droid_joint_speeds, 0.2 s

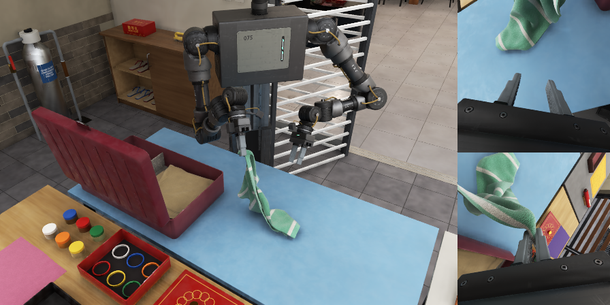R joints 7 0 -18 141 -24 -113 -65, 439 -150 325, 62 1 -79, 77 22 60, 8. L joints 19 42 -86 132 19 -64 -6, 316 104 159, 48 -40 -78, -88 -28 -39, 46. Torso joints 938. Base. Camera 1505 -363 1104, -80 12 -58, 17 98 -3

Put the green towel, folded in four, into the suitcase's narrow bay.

[0.01, 0.00, -0.01, -0.02, -0.01, 0.00, 0.02, 0.93, -0.10, -0.15, 0.01, -0.23, 0.05, 0.58, 0.28, 0.58, 0.000, 0.000, 0.000, 0.00]
